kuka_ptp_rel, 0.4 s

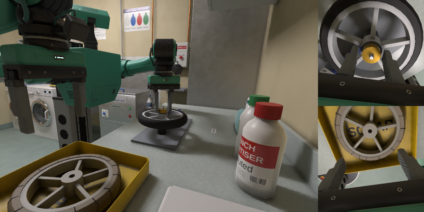R joints 106 88 -88 107 96 -107 24, 445 -551 159, 1 0 -100, -7 -100 0, 89. L joints 99 -12 -90 65 -82 92 -159, 553 -216 111, 0 0 -100, -83 -55 0, 41. Torso joints 586. Base. Camera 710 -753 248, -30 93 -22, 95 31 2

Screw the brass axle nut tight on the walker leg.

R: PTP_REL {A1 0.06, A2 -0.01, A3 0.05, A4 -0.05, A5 0.03, A6 -0.09, A7 -0.03}
L: PTP_REL {A1 1.85, A2 -0.21, A3 -2.43, A4 -0.22, A5 2.83, A6 -1.72, A7 41.88}
